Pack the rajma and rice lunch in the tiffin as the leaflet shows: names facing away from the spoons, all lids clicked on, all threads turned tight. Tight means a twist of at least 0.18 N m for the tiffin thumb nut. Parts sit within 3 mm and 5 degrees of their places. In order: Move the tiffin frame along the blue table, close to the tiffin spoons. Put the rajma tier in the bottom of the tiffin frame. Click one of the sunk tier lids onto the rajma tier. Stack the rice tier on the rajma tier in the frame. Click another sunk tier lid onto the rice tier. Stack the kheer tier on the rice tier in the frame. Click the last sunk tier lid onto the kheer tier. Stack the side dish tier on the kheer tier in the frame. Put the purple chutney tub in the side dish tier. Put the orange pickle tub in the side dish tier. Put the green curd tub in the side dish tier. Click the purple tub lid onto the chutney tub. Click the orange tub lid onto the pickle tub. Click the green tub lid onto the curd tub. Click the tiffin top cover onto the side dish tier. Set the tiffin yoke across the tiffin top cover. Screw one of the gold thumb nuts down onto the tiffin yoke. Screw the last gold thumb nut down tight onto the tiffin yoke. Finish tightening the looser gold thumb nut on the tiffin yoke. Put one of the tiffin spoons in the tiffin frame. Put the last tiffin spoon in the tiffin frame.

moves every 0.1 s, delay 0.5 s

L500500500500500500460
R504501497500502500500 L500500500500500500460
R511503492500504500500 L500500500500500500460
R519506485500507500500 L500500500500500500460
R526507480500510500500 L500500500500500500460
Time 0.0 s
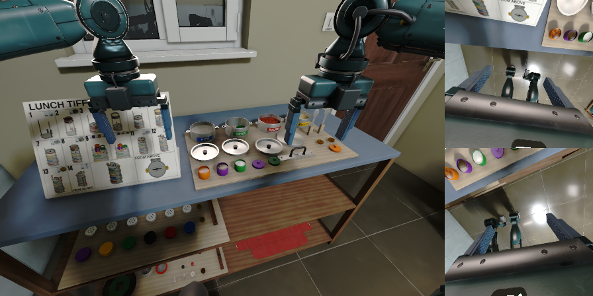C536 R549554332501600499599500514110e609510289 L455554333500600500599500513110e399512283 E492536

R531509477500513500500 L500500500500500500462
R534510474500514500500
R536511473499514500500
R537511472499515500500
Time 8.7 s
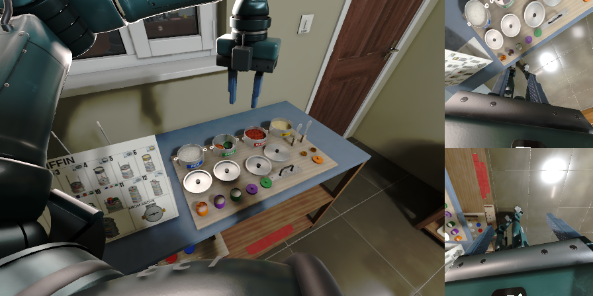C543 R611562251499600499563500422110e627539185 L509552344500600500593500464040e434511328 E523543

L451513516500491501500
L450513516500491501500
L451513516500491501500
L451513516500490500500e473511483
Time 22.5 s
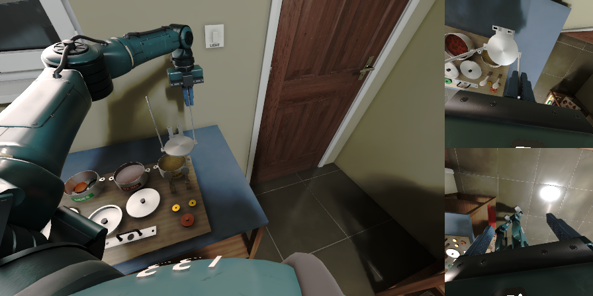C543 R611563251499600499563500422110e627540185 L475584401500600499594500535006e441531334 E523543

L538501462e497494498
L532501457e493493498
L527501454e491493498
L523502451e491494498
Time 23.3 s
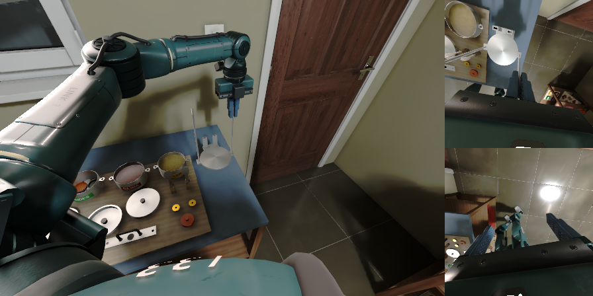C543 R611563251499600499563500422110e627539185 L510586381500600500594500533006e452529334 E523543

L513521468e507504500
L508529480e507510501
L503530491e507515502
L501525497e504512501
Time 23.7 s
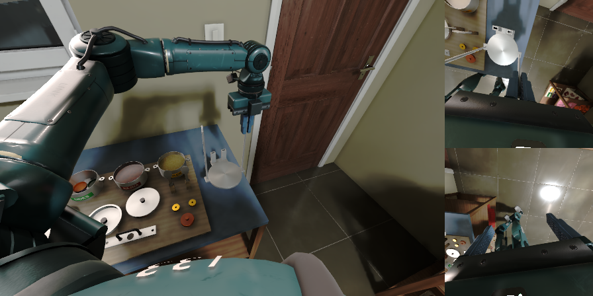C543 R611562251499600499563500422110e627539185 L520588358500600500594500533006e449526334 E523543

L499517500e504509501
L499511500e502504500
L499507500e503503500
L499507499e503504500
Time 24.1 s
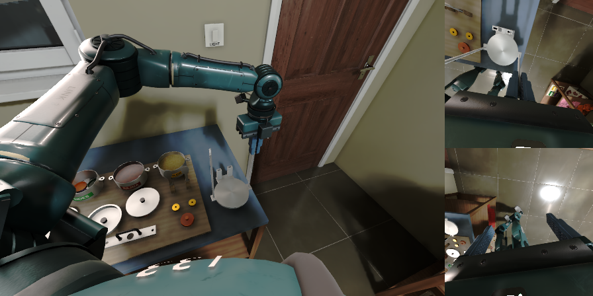C543 R611562251499600499563500422110e627539185 L524599348500600500594500533006e451530334 E523543

Le503501500
hold
hold
hold
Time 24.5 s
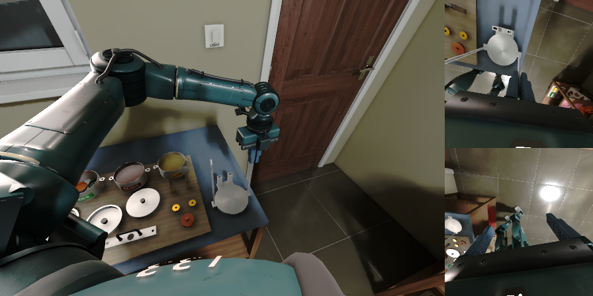C543 R611563251499600499563500422110e627540185 L524606348500600500594500533006e452534335 E523543

hold
L500502499500500500520
L500501499
L500493499
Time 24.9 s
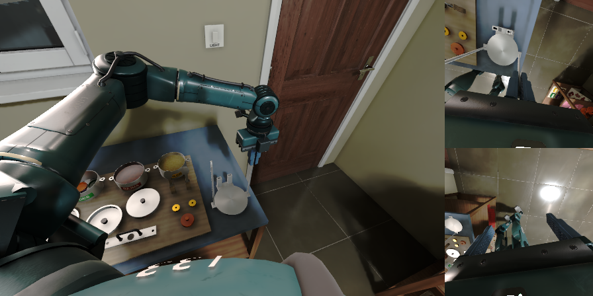C543 R611563251499600499563500422110e627540185 L524607348500600500594500533006e452535335 E523543

L500481501
L500470501e498483498
L500465500e497480497
L500466500
L500473500
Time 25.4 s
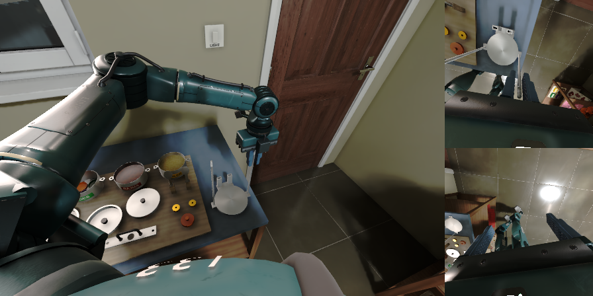C543 R611563251499600499563500422110e627540185 L524607348500600500594500533025e452534335 E523543

L500485500
hold
hold
hold
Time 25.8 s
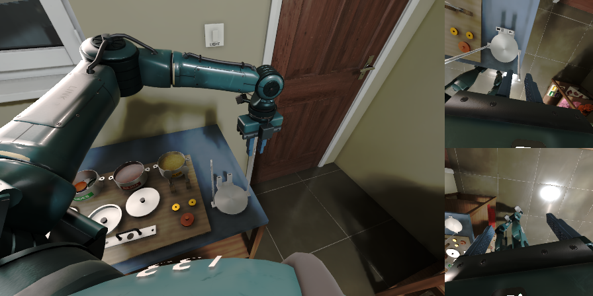C543 R611562251499600499563500422110e627539185 L524592348500600500594500533026e451526334 E523543

L500500500 B499500504
B499501516
B498502533
B497503548
B495504560
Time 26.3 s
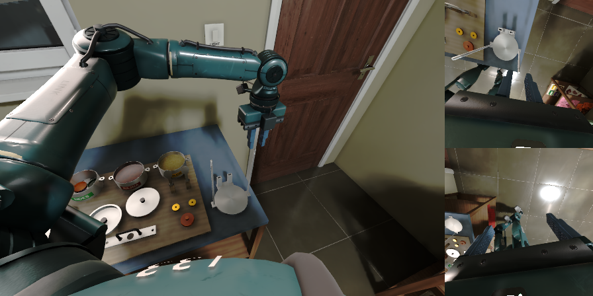C543 R611562251499600499563500422110e627539185 L524589348500600500594500533026e451525333 E523543

B495504567
B495504569
B495503565
B495503557
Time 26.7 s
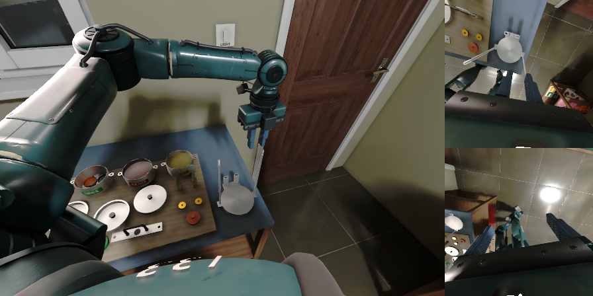C543 R611562251499600499563500422110e627539185 L524589348500600500594500533026e451525333 E523543

B497502544
B498502528
hold
hold
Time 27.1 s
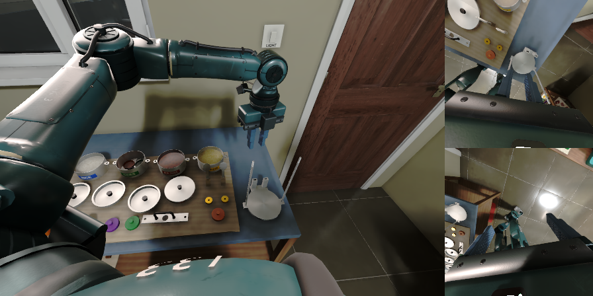C543 R611562251499600499563500422110e627539185 L524589348500600500594500533026e451525333 E523543

hold
hold
hold
hold
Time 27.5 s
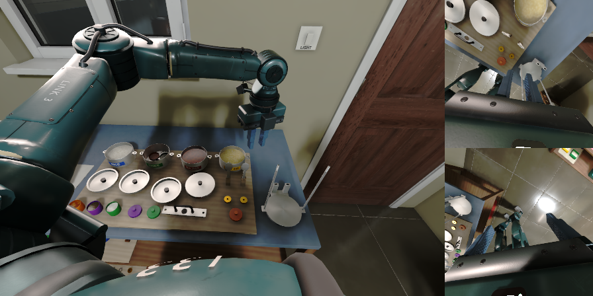C543 R611562251499600499563500422110e627539185 L524589348500600500594500533026e451525333 E523543

hold
L500500500500501500503
L496502502500504500500
L492504504500507500500
L488507506500511500500
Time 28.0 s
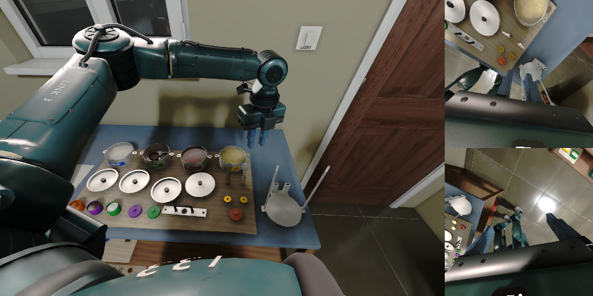C543 R611562251499600499563500422110e627539185 L524588348500600500594500533026e451525333 E523543

L485509507500515500500
L483510508500517500500
L482510509500518500500
L481510509500518500500
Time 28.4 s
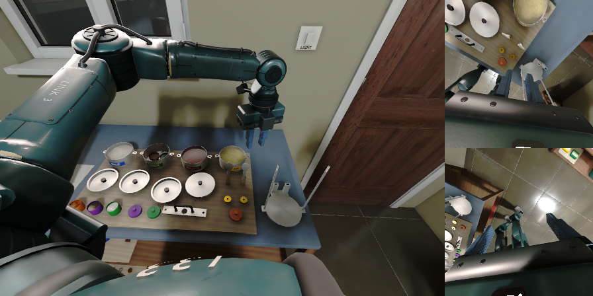C543 R611562251499600499563500422110e627539185 L523589349500600500596500528029e449526334 E523543

L481510509500518500500
L481510509500519500500
L481511509500519500500e488503499
L481511509500518500500
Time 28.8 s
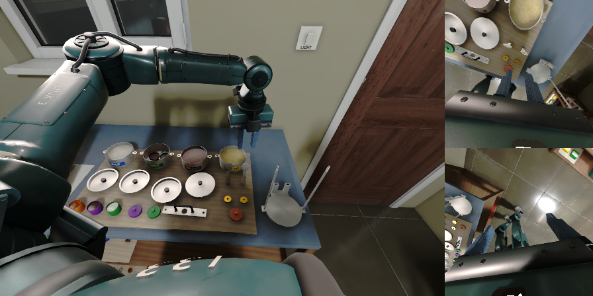C543 R611562251499600499563500422110e627539185 L516593352500600500600500504029e443529334 E523543

L482510509500518500500
L482510509500518500500
L481510510500518500500
L481510509500519501500
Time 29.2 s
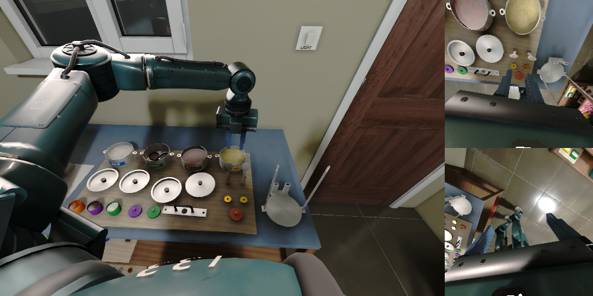C543 R611562251499600499563500422110e627539185 L508598356500600500597500477029e437531333 E523543

L481511509500519501500
L482511509500518500500
L481510509500518500500
L481510509500518500500
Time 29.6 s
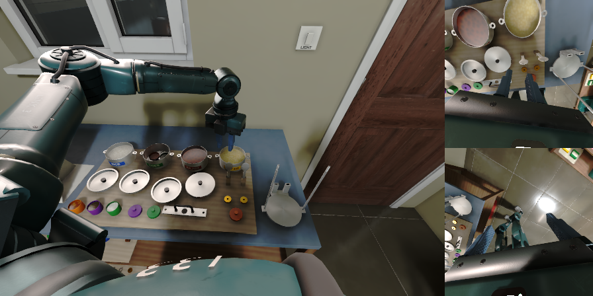C543 R611562251499600499563500422110e627539185 L500602360500600500588500452029e431533333 E523543

L482510509500519500500
L482510509500519500500e491502497
L482510509500518500500e491502497
L481510509500518500500e490503496
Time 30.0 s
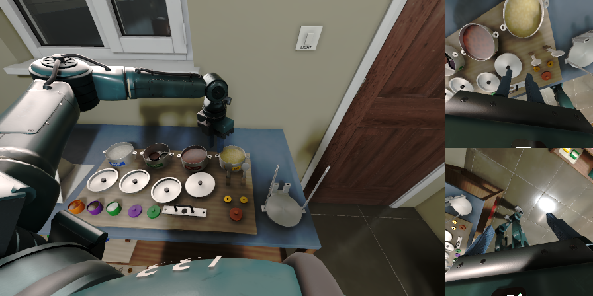C543 R611562251499600499563500422110e627539185 L492607364500600500571500430029e426536331 E523543

L481511509500518500500e490504496
L481512509501519500500
L481513509500519500500
L481516509500518500500
